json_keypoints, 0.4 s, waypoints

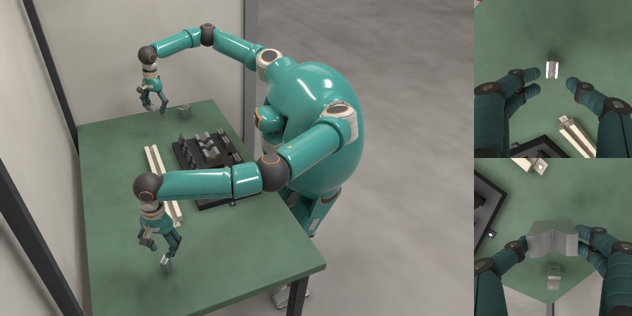R 479 -407 146, 1 0 -100, 65 -76 1, 51, tips 0 -35 145, 12 34 147, -12 34 147. L 617 298 107, 0 1 -100, 80 -60 0, 32, tips 0 25 145, 12 -24 146, -12 -24 146. Base. Camera 649 959 926, -29 -73 -62, -93 37 -1
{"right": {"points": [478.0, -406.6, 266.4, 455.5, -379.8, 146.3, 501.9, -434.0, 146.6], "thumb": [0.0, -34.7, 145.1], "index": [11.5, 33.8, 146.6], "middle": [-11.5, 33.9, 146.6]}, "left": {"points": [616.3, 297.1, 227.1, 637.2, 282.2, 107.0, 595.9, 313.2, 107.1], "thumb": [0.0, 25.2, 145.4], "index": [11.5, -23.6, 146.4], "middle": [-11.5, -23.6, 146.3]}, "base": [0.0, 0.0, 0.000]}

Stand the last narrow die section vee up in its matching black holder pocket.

{"right": {"points": [433.1, -266.4, 278.7, 411.4, -250.1, 158.5, 457.9, -282.1, 159.0], "thumb": [0.0, -0.2, 132.2], "index": [11.5, 4.9, 138.6], "middle": [-11.5, 5.0, 138.5]}, "left": {"points": [616.1, 297.6, 220.4, 637.0, 282.6, 100.4, 595.5, 313.8, 100.5], "thumb": [0.0, 24.9, 145.0], "index": [11.5, -23.9, 146.5], "middle": [-11.5, -23.0, 146.5]}, "base": [0.0, -0.1, 0.000]}
